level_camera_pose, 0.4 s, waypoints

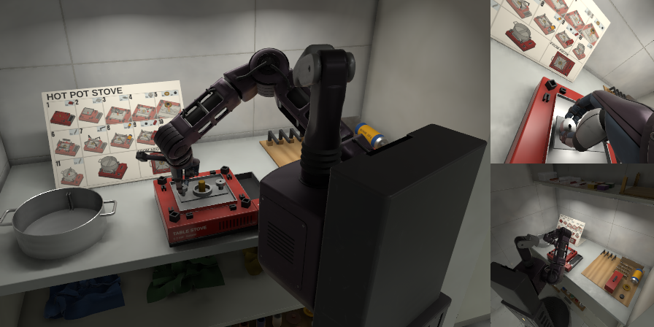R -162 550 901, 0 100 0, 9 0 100, 18, tips 13 24 104, 20 54 105, 5 56 105, -8 36 47, -18 35 43. Base. Camera 643, 0 47 88, 100 -1 0
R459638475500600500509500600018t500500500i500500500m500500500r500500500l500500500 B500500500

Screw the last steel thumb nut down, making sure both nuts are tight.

R460637475500600500508500600020t500498500i500502500m500502500
